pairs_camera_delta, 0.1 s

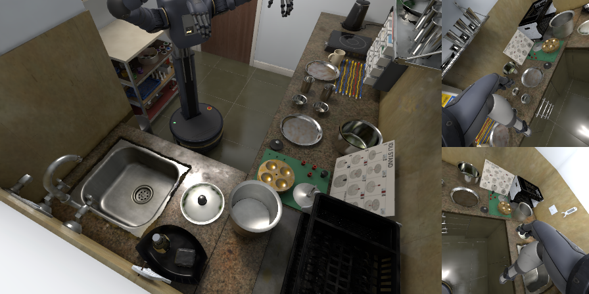R -85 -540 1006, -1 59 81, 52 69 -50, 96, tips 15 -12 123, 21 106 124, 4 106 125, -13 107 122, -28 104 102. L 283 -695 1112, -1 59 81, -52 -69 50, 96, tips 15 12 123, 21 -106 124, 4 -106 125, -13 -107 122, -28 -104 102. Base. Camera 1028, 1 -59 -81

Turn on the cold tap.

R: position x=+2 y=+3 z=-1 rotation rx=+0.1 ry=-0.1 rz=+0.1 | L: position x=+2 y=+3 z=-1 rotation rx=+0.1 ry=-0.1 rz=+0.1 | base forward=+55 left=+0 turn_left=+0.0
